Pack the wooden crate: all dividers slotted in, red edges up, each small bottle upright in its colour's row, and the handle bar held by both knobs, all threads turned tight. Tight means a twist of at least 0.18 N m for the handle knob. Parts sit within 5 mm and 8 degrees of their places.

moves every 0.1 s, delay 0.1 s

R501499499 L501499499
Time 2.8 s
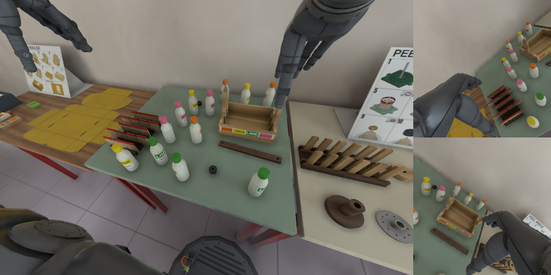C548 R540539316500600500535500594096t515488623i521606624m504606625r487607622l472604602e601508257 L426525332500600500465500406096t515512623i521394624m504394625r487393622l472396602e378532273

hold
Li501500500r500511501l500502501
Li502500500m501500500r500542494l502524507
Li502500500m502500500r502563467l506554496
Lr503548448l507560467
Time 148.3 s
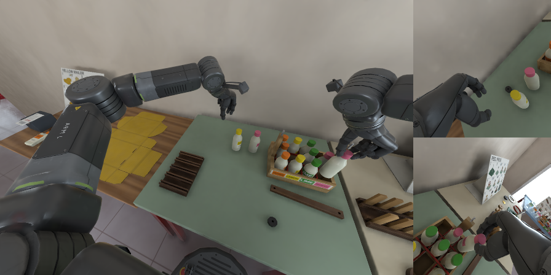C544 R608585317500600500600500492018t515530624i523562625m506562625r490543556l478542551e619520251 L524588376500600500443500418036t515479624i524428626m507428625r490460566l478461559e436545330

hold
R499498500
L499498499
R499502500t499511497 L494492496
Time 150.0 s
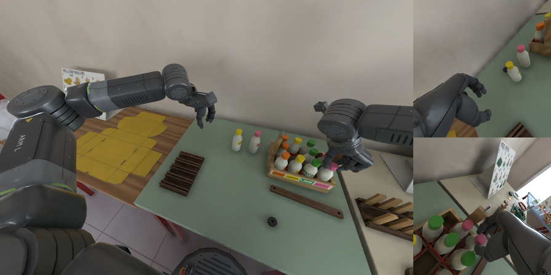C544 R608601318499600499600501492022t514527625i524564625m506565626r490543556l478542551e620527255 L502589363500600500443500418036t515479624i524428626m507428625r490460566l478461559e412547321

R492458505501496500500t501496500r500499502
R486452511500494500500t501500500i500502500m500501500r500498506l501498505e487478500
R476454520500490500500t501497500i500504500m500503500r500499504l501499503
R468462527500486500500r500499507l501499505
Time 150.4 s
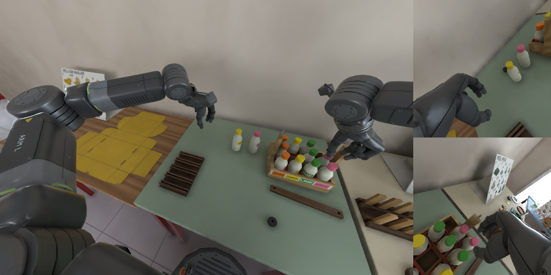C544 R605586321499600500600501497030t514524625i524569625m506570626r490542559l478540553e617521254 L502589363500600500443500418036t515479624i524428626m507428625r490460566l478461559e411547321

R461475533500482500500l500499504
R458486536501481500500r500499503l500499504e473495525
R456495537501481500500r500500501e471498526
R456498537501481500500r500500501e471502526
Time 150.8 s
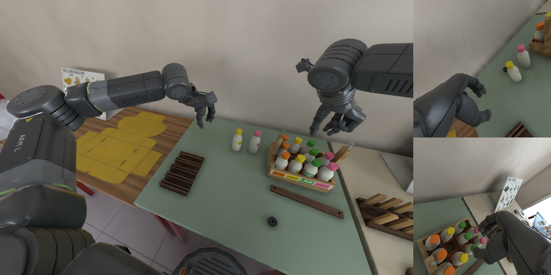C544 R588575336499600500597501523036t515521625i524572625m506572626r490540565l478539559e604516265 L502589363500600500443500418036t515479624i524428626m507428625r490460566l478461559e412547321

R456500537501480500500e471506526
R458502536501480500500e472508524
R460510535501481500500e473513524
R463521532501483500500e475517523
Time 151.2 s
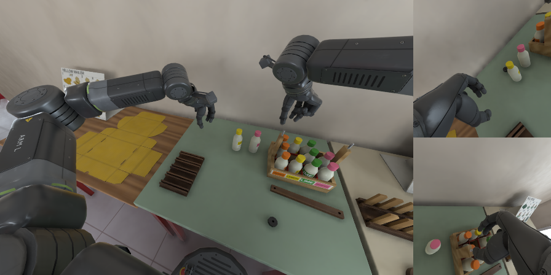C544 R569575351500600499587500550036t515521625i524572625m506572626r490540566l478539560e592519275 L502588362500600500443500418036t515479624i524428626m507428625r490460566l478461559e412547320

R471535526501486500500e481521520
R480544518501490500500
R490542509501495501500
R496532502501498501500
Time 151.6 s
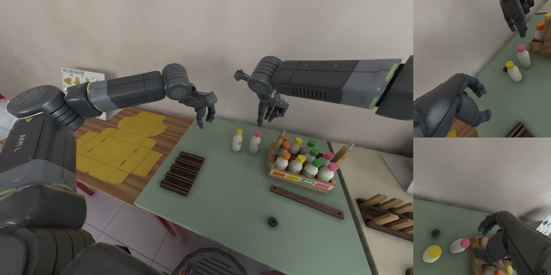C544 R558590361500600499576500564036t515521625i524572625m506572626r490540566l478539560e586529283 L502589362500600500443500418036t515479624i524428626m507428625r490460566l478461559e412547320

R500517499
hold
hold
hold
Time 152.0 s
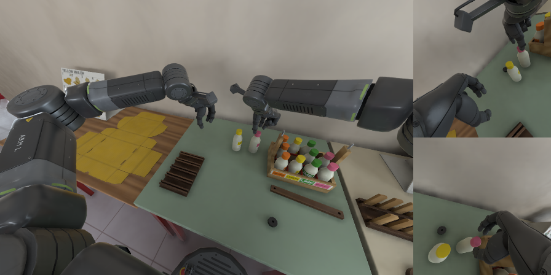C544 R557597362499600500576500565036t515521625i524572625m506572626r490540566l478539560e586531284 L502589362500600500443500418036t515479624i524428626m507428625r490460566l478461559e412547320

hold
hold
R502499499
hold
R502499499
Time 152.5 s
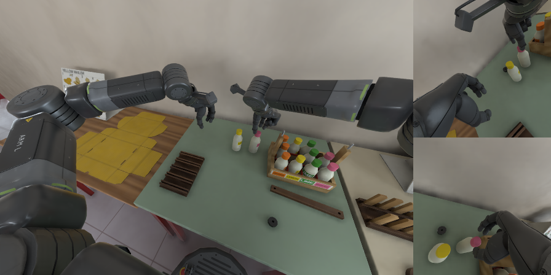C544 R558597362499600500576500565036t515521625i524572625m506572626r490540566l478539560e586531284 L502589362500600500443500418036t515479624i524428626m507428625r490460566l478461559e412547320

hold
R501499498
hold
R501502498
R501508498
R501513498t500506500i500495500m501494500
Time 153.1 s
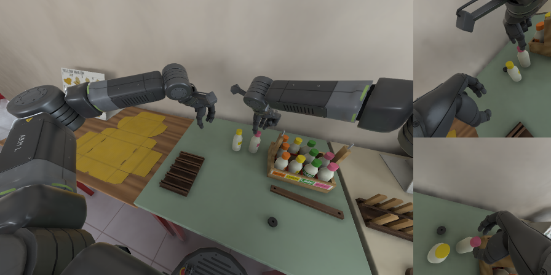C544 R558599362500600500576500565036t515521625i524572625m506572626r490540566l478539560e587532284 L502589362500600500443500418036t515479624i524428626m507428625r490460566l478461559e412547320

R501513498
R501509498t500506500i500495500m500494499
R501504498t500505500i500495500m500494499
R501500499501500499500t500505500i500495500m500494500
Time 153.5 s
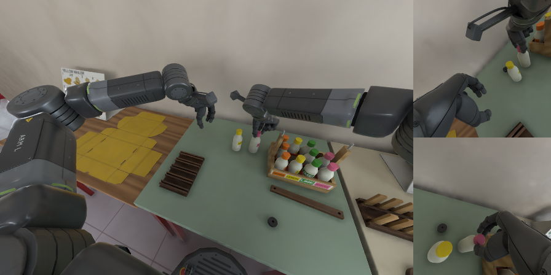C544 R558603361500600500576500565022t515528625i524566625m506565625r490540566l478539560e587534284 L502589362500600500443500418036t515479624i524428626m507428625r490460566l478461559e412547320

R501499499t500505500i500495500
R500499499500500500500t500500499i500495500m500501500
Rt500505499i499499500m500498499
Rt501510497i499498499m500495498r500500498l501501499
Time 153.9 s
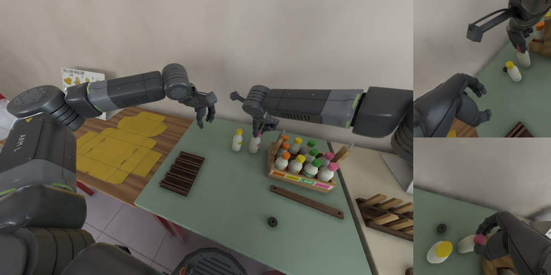C544 R558603362500600500576500565020t515528625i524562626m507563626r490540566l478539560e587534284 L502589362500600500443500418036t515479624i524428626m507428625r490460566l478461559e412547320

Rt501512497r500500497l501501497
Ri500497498r500500497
Rt501509498i499496499r500500497l501500497
R501493498m499494498r500500497
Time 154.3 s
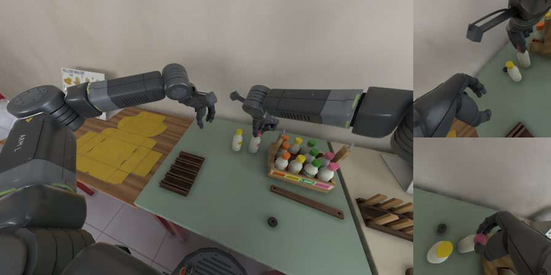C544 R558603362500600500576500565018t515530624i524563625m507563626r490540563l479540556e587534284 L502589362500600500443500418036t515479624i524428626m507428625r490460566l478461559e412547320

R501481498t501510498r500500497l500500498e499490497
R503465499r500500497l500500498e499482494 L505499499
R506453499500499500500l500500498e501478491 L513498499
R511446500500498500500t501511497i500495498r500501497l500501498e503477489 L526501500
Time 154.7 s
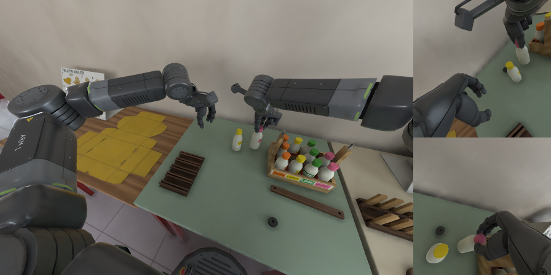C544 R559594362500600500576500565018t515530625i523563626m506563626r490540559l479540554e587530283 L503589362500600500443500418036t515479624i524428626m507428625r490460566l478461559e412547320

R516446500500497500500t501512496i500494498m500493497l500501498e506479487 L538506501
R525451501500495500500e512484486 L546509502
R536459502500492500500r500501499l500501499e519489485 L548509502
R544470501500490500500t500512497e525494483 L547509502
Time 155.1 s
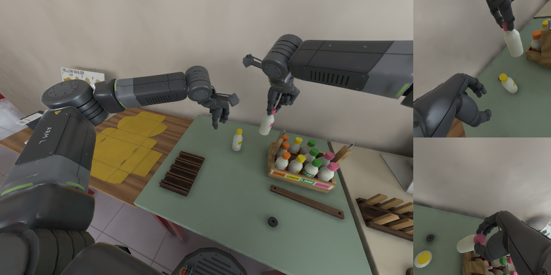C544 R569572363500600500571500571017t515530624i524562625m506562625r490541557l478541552e592521276 L521592364500600500443500418036t515479624i524428626m507428625r490460566l478461559e429546328

R550480498500489500500e531500481 L546509501
R552486493500488500500r499501499e536504476 L539509501
R553487486501487500500e539504472 L529508500
R550488478501487500500e539504467 L516506500
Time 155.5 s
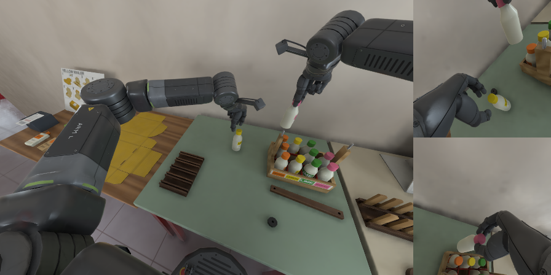C544 R587566361500600500559500580017t515530624i524562625m506562625r490542556l478542551e602521269 L536596365500600500443500418036t515479624i524428626m507428625r490460566l478461559e442547331

R546488472500487500500e537505464 L506501499
R543488467500487500500e536508462
R540488465500488500500e532507460
R535500466500489500500
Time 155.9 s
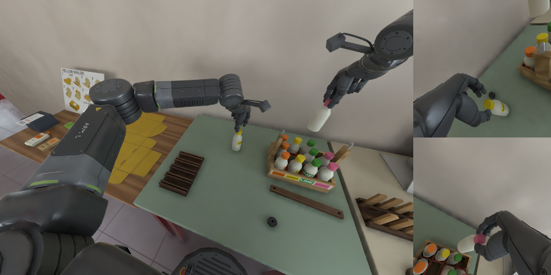C544 R608561348500600501542499591017t515530624i524562625m506562625r490542556l478542551e621523250 L538597365500600500443500418036t515479624i524428626m507428625r490460566l478461559e445548332

R527521472500491500500
R517539481500495500500
R507548491499498500500
R500545498e506515498
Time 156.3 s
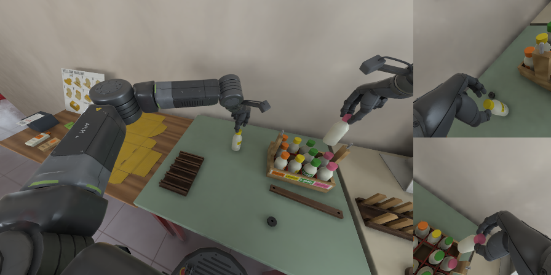C544 R616574340500600500534500594017t515530624i524562625m506562625r490542556l478542551e629532241 L538597365500600500443500418036t515479624i524428626m507428625r490460566l478461559e445548332

R497536500
R498521499
R499509498
R499500499
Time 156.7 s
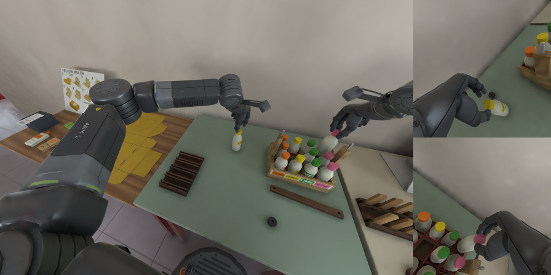C544 R616585340500600500533500594017t515530624i524562625m506562625r490542556l478542551e631535240 L538597365500600500443500418036t515479624i524428626m507428625r490460566l478461559e445548332

hold
hold
hold
hold
R497498500 L498500499
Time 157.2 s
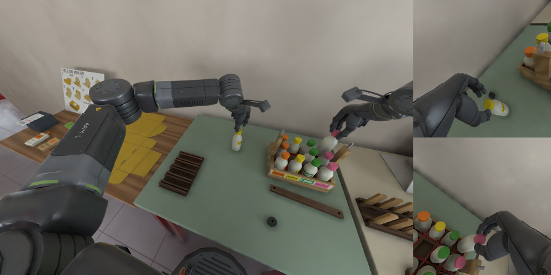C544 R616585340500600500534500594017t515530624i524562625m506562625r490542556l478542551e631535241 L538597365500600500443500418036t515479624i524428626m507428625r490460566l478461559e445548332

hold
hold
hold
R498502499 L498505500
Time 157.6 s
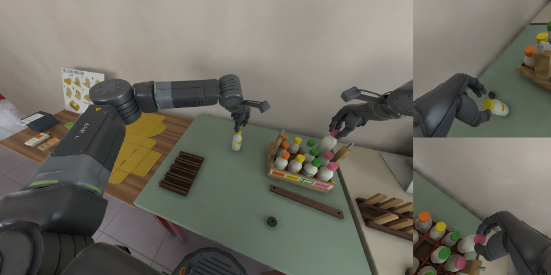C544 R616585340500600500534500594017t515530624i524562625m506562625r490542556l478542551e630535241 L538597365500600500443500418036t515479624i524428626m507428625r490460566l478461559e445548332

R498506499500500499500 L498511500t500497500i500504499m500502500
R499512499 L498514500t500495500i500506499m500505500
R499516499 L498511500t500495500i500505500
R499523499 L498506499t500496500i500504500m500505500
